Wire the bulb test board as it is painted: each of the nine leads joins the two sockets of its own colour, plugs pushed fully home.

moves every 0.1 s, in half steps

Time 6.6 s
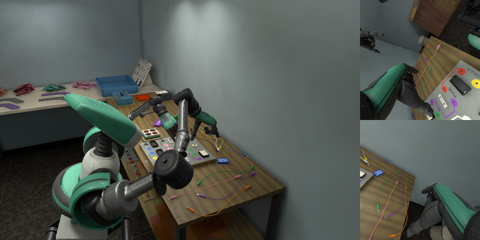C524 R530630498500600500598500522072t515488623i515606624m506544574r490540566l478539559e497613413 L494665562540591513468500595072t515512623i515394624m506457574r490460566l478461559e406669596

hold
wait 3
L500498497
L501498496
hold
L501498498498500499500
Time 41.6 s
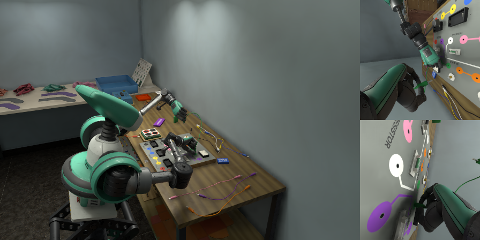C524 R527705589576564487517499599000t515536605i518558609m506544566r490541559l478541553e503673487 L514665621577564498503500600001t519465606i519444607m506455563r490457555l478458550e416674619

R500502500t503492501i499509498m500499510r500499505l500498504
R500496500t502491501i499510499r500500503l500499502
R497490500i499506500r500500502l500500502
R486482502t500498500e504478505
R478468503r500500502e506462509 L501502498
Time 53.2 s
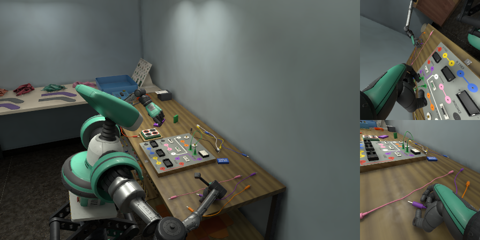C524 R530717501458588522547500588013t518527606i517567607m506543574r490540566l479539560e493668399 L471665603538590520452500588013t517473606i517433608m506457574r490460566l479461560e378669620

hold
hold
Rt500505500i501496500
hold
Ri500496500
Ri500496501
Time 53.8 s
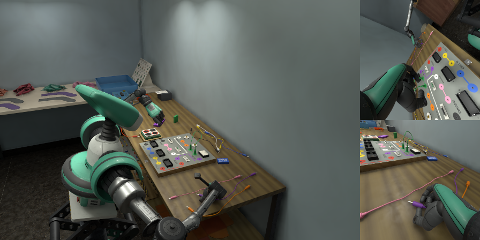C524 R530717501459588522547500588006t518532606i518563607m506543574r490540566l479539560e493668399 L471665603538590520452501588013t517473606i517433608m506457574r490460566l479461560e378669620

Ri500496501
Rt499502500i500495500
Rt499503500i500495500
Ri501495500
Rt500499500i500499500
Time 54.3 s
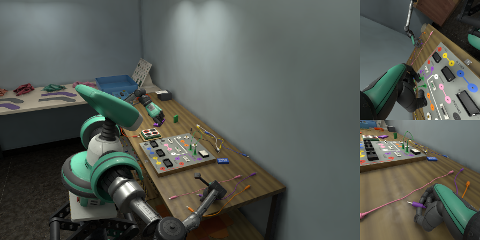C524 R530717501459588522547500588001t518534606i518558608m506543574r490540566l479539560e493668399 L471665603538590520452501588013t517473606i517433608m506457574r490460566l479461560e378669620

R498504499500500500500t500506497i501494496m500500498r500500498l500500499
Rt501513493i502488492m500500497r500500497l500500497
Rt502517490i503484489m500500497
Rt502516491i502485490m500500497r500500497l501501497
Rt502517491i501483490m500500497r500500497
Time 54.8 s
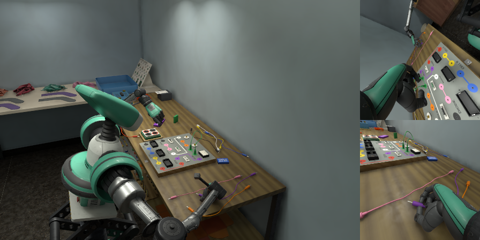C524 R530717501459588522547500588000t518536605i520557607m506543570r491540562l479540556e493668399 L471665603538590520452500588013t517473606i517433608m506457574r490460566l479461560e378669620

Rm500500497l501501498
Rm500500497r500500497l500500498
Rm500500497l500500498
R500492500m500500497r499500497l500500498 Lt500506501i499495500
R500476500 Lt499508500i499492499
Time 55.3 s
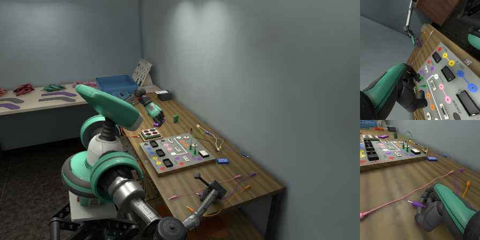C524 R530716501459588522547500588000t518536606i519556607m506543565r490540558l479540553e493668399 L471665603538590520452500588018t517476607i517430608m506457574r490460566l479461560e378669620

R503450502503500500500t502516491i503485490m500501498r500501498l500501498
R506426505508500496500t502511494i502489493m500501498r500501498 Lt500503500i500497500
R512414511516500492500t501507497i501493496m500501498
R517414518525500486500m500501498r500501499l500501499
R525420524532500484500m500501499r500502499
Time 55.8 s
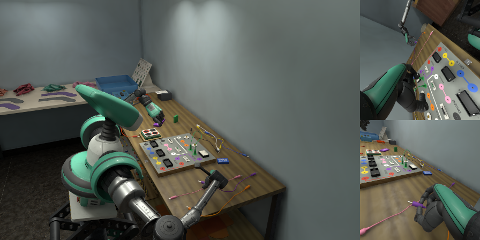C524 R533699504464588532547488588000t518535606i519556608m506545563r490541556l478541551e492665398 L471665603538590520452500588025t517481607i517425608m506457574r490460566l479461560e378669620

R528424529534500481500t502509495i502492495
R532426531537500480500t502511494i502490494e505500504
R533428532537500480500t502510495i502491495r499501500
R536428532536500482500i502490494
R533430532536500482500t501512494i502488493
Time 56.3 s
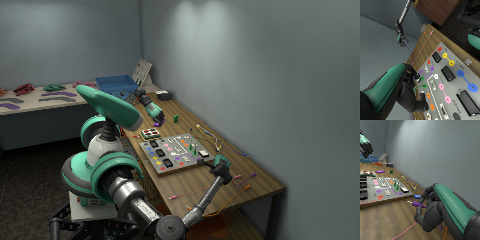C524 R543678514479577560541451577001t518535606i520556608m506545562r490543556l478542550e494666399 L471665603538590520452500588025t517481607i517425608m506457574r490460566l479461560e378669620

R532430534536500482500t501510495i501490494
R532430534536500482500t501512493i500488492
R535430534536500482500t501508496i499492495
R535430534536500479500t502510495i500491494
R533430532536502479500t502509496i500492495e521536548
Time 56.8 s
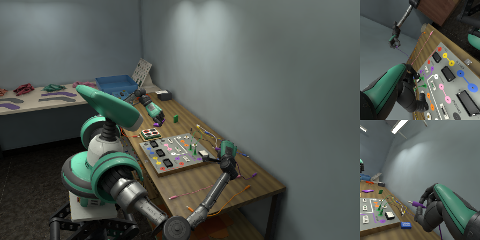C524 R552659523490557582529423557000t518535606i519556607m506545562r490543556l478542550e499675408 L471665603538590520452500588025t517481607i517425608m506457574r490460566l479461560e378669620

R530430530536502482500t502508496i502493496
R526432525532500484500t502510495i502491495
R520442520528500486500t501509495i500492495
R512452514521500488500t501508496i500492496
R507466508516500492500
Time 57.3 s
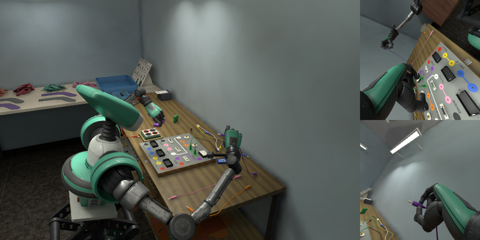C524 R557643529496537593519409537001t518535606i519556608m506545562r490543556l478542550e503682421 L471665603538590520452500588025t517481607i517425608m506457574r490460566l479461560e378669620

R503470502512500494500i501493496
R503472502508500496500
R502472504507500498500
R500472503
R500478500504502498500e504490501
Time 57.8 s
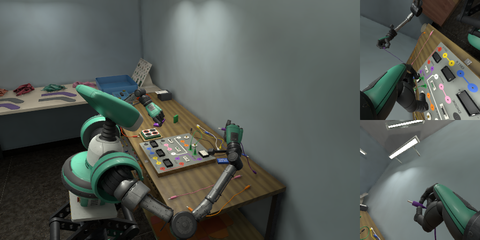C524 R558636530497531595517406531001t518535606i519556608m506545562r490543556l478542550e505683426 L471665603538590520452500588025t517481607i517425608m506457574r490460566l479461560e378669620

Le510512500
Le521524498
R500498500 L502500497e526524499
R502484501 L513498490e516502502
R500476500 L525498476501498498500e511478508
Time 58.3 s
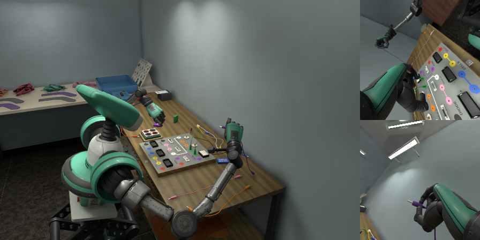C524 R558633530498530595516406530001t518535606i519556608m506545562r490543556l478542550e505682425 L473665602537590520452501588025t517481607i517425608m506457574r490460566l479461560e382672620

R498470499 L543496460504500495500e510460513
R500472500 L555498446504500491500e528468513
R500470500 L569496439505502486500e556494509
R500472500 L576498432508502483500e584522505
R500470500 L580496427509504482500e597528498
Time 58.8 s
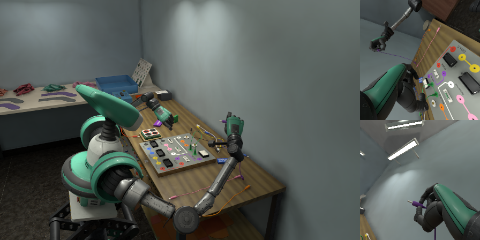C524 R558626530498530595516406530001t518535606i519556608m506545562r490543556l478542550e507677426 L489664587546585525452500588025t517481607i517425608m506457574r490460566l479461560e393668623

R500472500 L579496425509504482500
R498468499 L579494425508502479500
R498472499 L578496426508502479500
R498470499 L578496426510504480500
R500468500 L580496427509504482500
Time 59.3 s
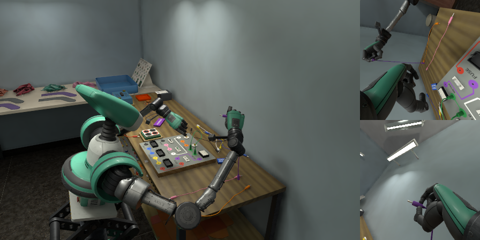C524 R558619530498530595516406530001t518535606i519556608m506545562r490543556l478542550e509673426 L510663569559575530455499589025t517481607i517425608m506457574r490460566l479461560e417674618

R500458500 L581496426507504480500
R498444499 L581494426508502479500
R498422499 L578494426508502479500
R497404500e518436516 L578496426510504480500
R494392505e517426520 L578496426509504482500
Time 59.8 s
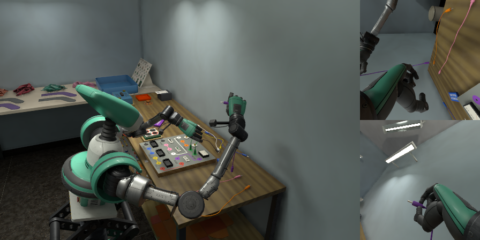C524 R558600530498530595516406530001t518535606i519556608m506545562r490543556l478542550e512663430 L531661550570562534457499590025t517481607i517425608m506457574r490460566l479461560e438675608

R494388508500500500500t501510495i502490494e514426528 L578496426507504480500
R494394511t501512494i502489493e510428533 L578496426508504479500
R494408511t502514493i503487492e506436529 L579496429507504480500
R495430506t502516491i503485490e502450521 L572496434506502485500
R496454502 L561498443504502488500
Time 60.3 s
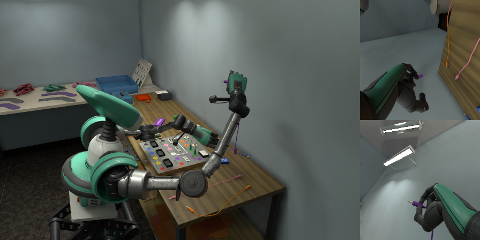C524 R557578533497531595516406531000t518536606i519556607m506545562r490543556l478542550e515646437 L550660532579549537458499591025t517481607i517425608m506457574r490460566l479461560e453674594

R495476504t501512494i502489493 L546496455
R496492509t501507497i501492496r500500499 L530498470e517482480
R495500514 L515498486e508482496
R493500512i498492495
hold
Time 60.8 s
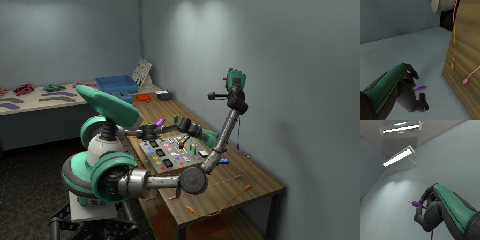C524 R556576535498530595516406530001t518535606i519556608m506545562r490543555l478542550e515643439 L556660527580547536459500591025t517481607i517425608m506457574r490460566l479461560e458671589

hold
hold
hold
R500500500
hold
